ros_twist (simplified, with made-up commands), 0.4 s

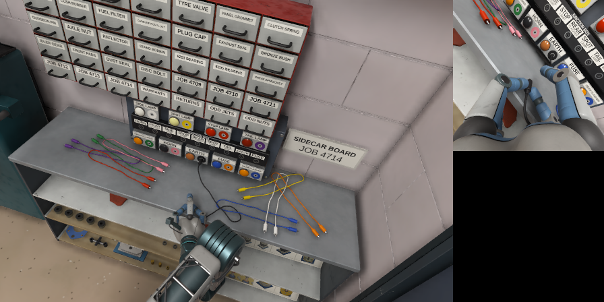R 672 -30 709, 90 38 -23, 39 -92 0, 7, tips 0 -13 156, 45 0 165, 0 13 157, -100 0 155. Base. Camera 87 -231 1644, 70 12 -70, 31 -94 14

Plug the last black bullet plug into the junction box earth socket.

twist: {linear: {x: -0.034, y: 0.000, z: 0.086}, angular: {x: 0.00, y: 0.05, z: -0.06}}
gripper: {position: 0.000}
thumb: {thumb_x: 0.000, thumb_y: 0.000, thumb_z: 0.000}
index: {index_x: 0.000, index_y: 0.000, index_z: 0.000}
middle: {middle_x: 0.000, middle_y: 0.000, middle_z: 0.000}
ring: {ring_x: 0.000, ring_y: 0.000, ring_z: 0.000}
cmd_vel: {linear: {x: 0.000, y: 0.000}, angular: {z: 0.000}}
